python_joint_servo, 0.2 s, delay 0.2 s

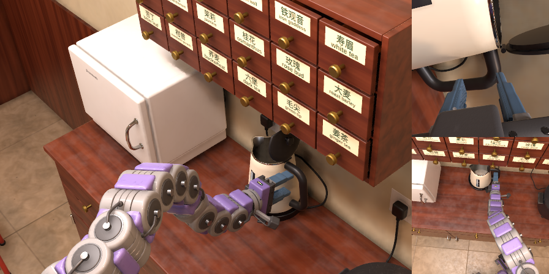R joints 40 25 -18 21 33 -19 -92, 729 -363 181, 79 -58 -22, 18 -14 97, 46. Torso joints 236. Base. Camera -552 -560 1498, 72 23 -66, 22 -97 -9
arm.servo_j([0.706, 0.429, -0.311, 0.370, 0.568, -0.329, -1.597])
arm.gripper.move(0.046)
torso.move(0.236)
base.move(0.000, 0.000, 0.000)

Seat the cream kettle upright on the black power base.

arm.servo_j([0.771, 0.503, -0.306, 0.299, 0.559, -0.329, -1.759])
torso.move(0.234)
